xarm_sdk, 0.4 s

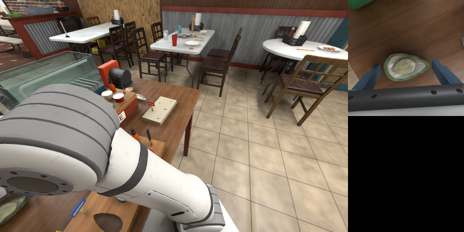R 300 528 26, 18 8 -98, 42 -91 1, 102. Base. Camera -1 116 498, 67 -31 -68, -42 -91 0
arm.set_servo_cartesian([299.8, 528.1, 26.3, 179.6, -11.5, 25.2])
arm.set_gripper_position(788)
base.move(0.0, 0.0, 0.0)

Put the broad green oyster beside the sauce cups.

arm.set_servo_cartesian([300.4, 527.2, 25.6, 179.6, -11.6, 25.2])
arm.set_gripper_position(672)
base.move(0.1, 0.0, 0.0)
